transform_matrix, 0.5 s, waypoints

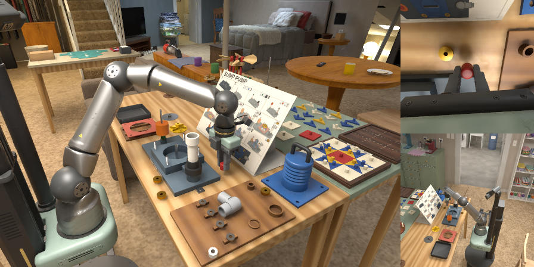R 510 -177 44, 0 0 -100, 7 -100 0, 22. Base. Camera 105 -767 542, 42 78 -47, 88 -48 -1
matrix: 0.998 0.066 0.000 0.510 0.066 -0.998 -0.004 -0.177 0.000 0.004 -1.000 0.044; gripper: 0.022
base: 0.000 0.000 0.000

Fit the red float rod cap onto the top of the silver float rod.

matrix: 0.829 0.559 0.000 0.504 0.559 -0.829 -0.003 -0.050 -0.002 0.003 -1.000 0.127; gripper: 0.000
